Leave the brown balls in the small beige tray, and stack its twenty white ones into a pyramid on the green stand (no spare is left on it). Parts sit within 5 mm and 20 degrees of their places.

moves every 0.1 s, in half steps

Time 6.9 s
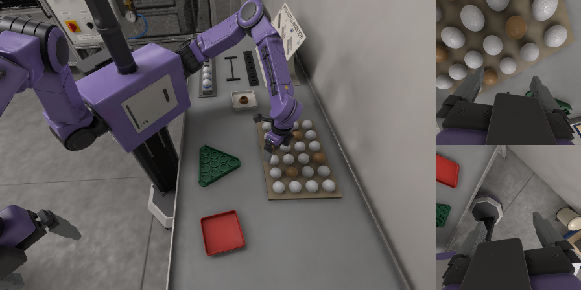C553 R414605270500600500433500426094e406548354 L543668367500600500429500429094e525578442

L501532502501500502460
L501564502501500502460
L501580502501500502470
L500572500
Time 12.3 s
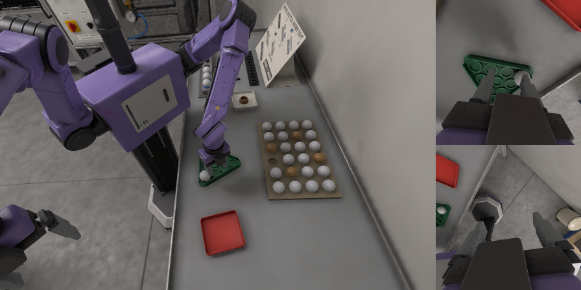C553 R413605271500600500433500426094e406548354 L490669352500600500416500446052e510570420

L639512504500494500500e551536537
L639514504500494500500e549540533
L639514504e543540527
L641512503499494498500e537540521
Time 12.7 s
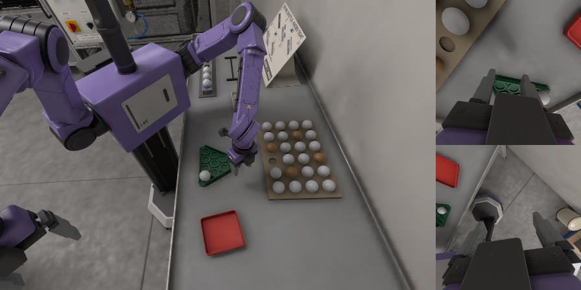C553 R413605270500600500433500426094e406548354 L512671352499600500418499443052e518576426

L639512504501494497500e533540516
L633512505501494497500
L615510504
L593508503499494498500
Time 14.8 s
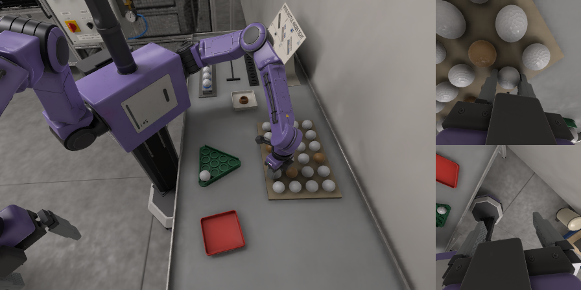C553 R414605270500600500433500426094e406548354 L542683353500600500421500439041e526589426

hold
L500494500
L500478500
L498460501500502500500
L494438501500514500500
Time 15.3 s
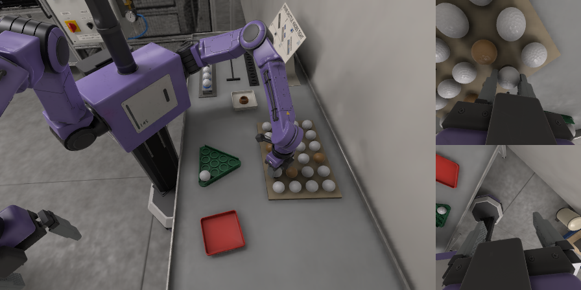C553 R414605270500600500433500426094e406548354 L542680353500600500420500439041e526588426

L484426503500530500500
L462430504500540500500e494470527
L441442504500546500500e494472527
L422462506500546500500e494478522
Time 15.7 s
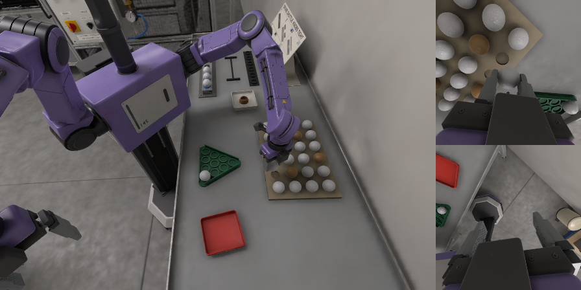C553 R414605270500600500433500426094e406548354 L536668353500600500409500459041e524583430

L409480507500548500500e494482511
L406494509502548499500e495486509
L403500508500548500500
L404502510501546502500
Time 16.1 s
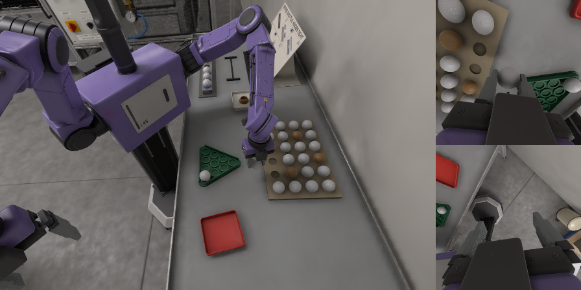C553 R413605270500600500433500426094e406548354 L523667354501600500402501481041e524580432

L401504509501546502500
L402504510501546502500
L401504509500548500500
L403506508500548500500e493498484
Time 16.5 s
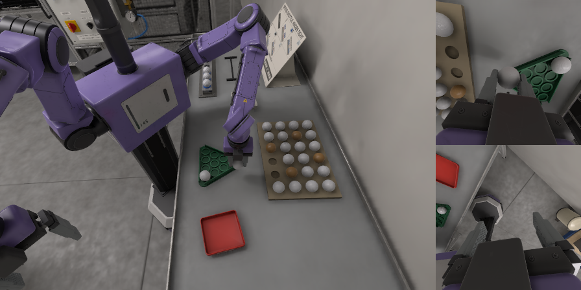C553 R414605270500600500433500426094e406548354 L504668356500600500401500511041e522578431

L403506508500548500500e493502479
L407506508501546502500
L412506508501546502500
L427506508501540502500
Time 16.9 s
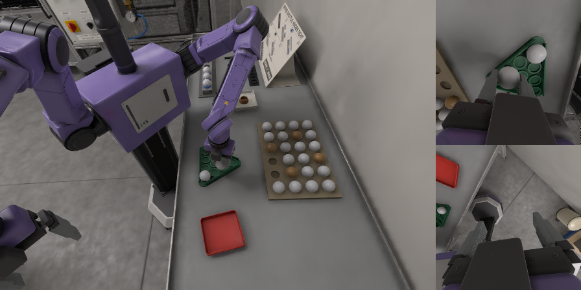C553 R414605270500600500433500426094e406548354 L490669357500600500407500537041e520578427

L443504505500534500500
L467502504500522500500
hold
hold
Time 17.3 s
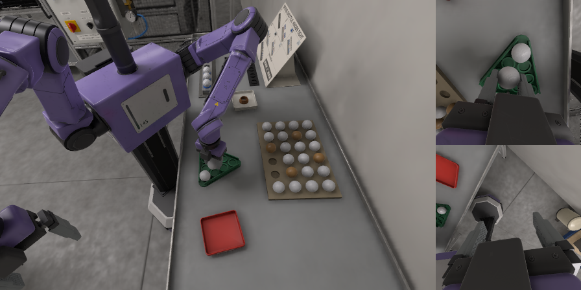C553 R413605270500600500433500426094e406548354 L484669358500600500412500548041e519578425

hold
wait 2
L502526499
L503552501e511528484
L503564501
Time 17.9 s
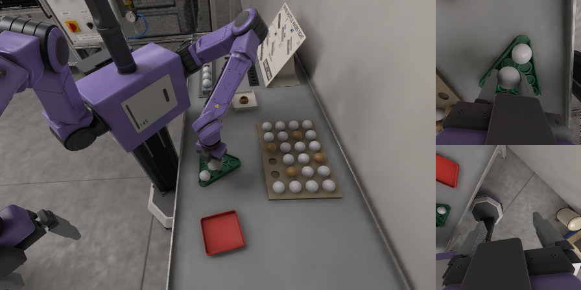C553 R413605270500600500433500426094e406548354 L484672358500600501412500548041e520579423

L501558502498498501500
L501540502
L498526501
hold
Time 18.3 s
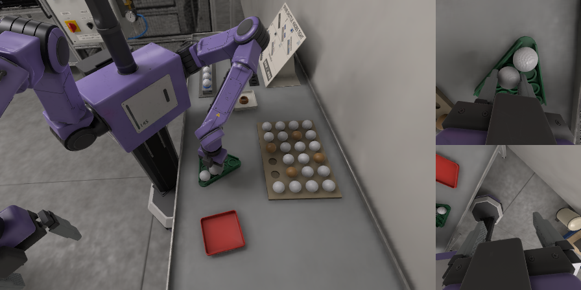C553 R414605270500600500433500426094e406548354 L484680358500600500412500548041e521583421

L500506500500500500511
hold
hold
hold
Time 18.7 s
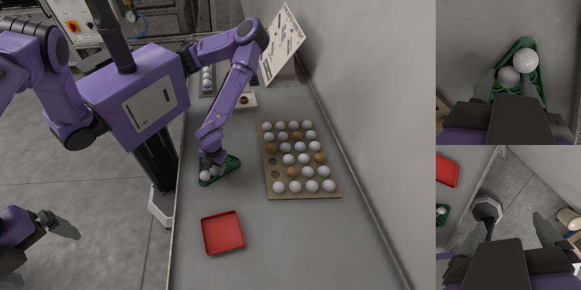C553 R414605270500600500433500426094e406548354 L484681358500600500412500547052e521584420

L500496500
L500478500
L501458502500498500500
L510438509500486500500
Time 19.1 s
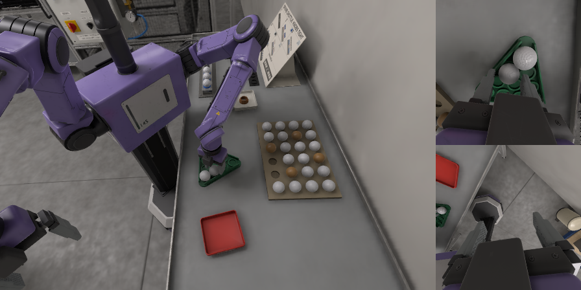C553 R414605270500600500433500426094e406548354 L484677358500600500412500547052e520582422

L526432519500472500500e501464552
L550444535500460500500e509470570
L570466550500454500500e518482582
L585488559500454500500
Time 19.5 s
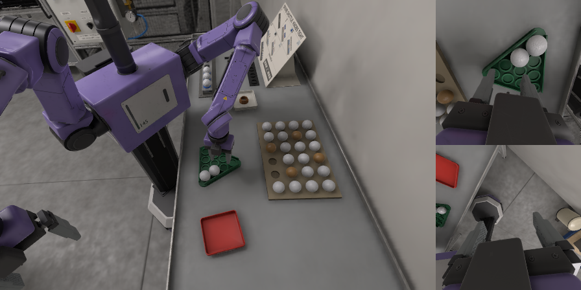C553 R413605270500600500433500426094e406548354 L493669364500600499404500527052e521577432

L591502563500452500500
L594508564502454499500
L592510565502452499500e515510583
L592510565502454499500
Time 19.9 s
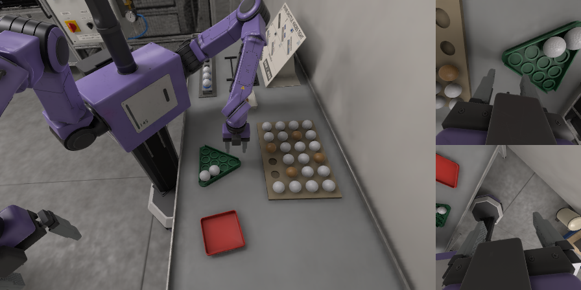C553 R414605270500600500433500426094e406548354 L506670373500600499400500504052e524577446

L592510565502452499500
L592512565502454499500
L594510564500452500500e504520575
L594510564500454500500e504524573
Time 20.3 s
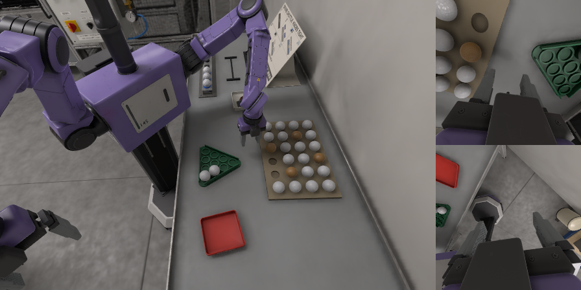C553 R414605270500600500433500426094e406548354 L521671383500600499403500477052e525579459

L594510564502452499500e501526567
L591510563502454499500
L582510558502454499500
L569506548502460499500
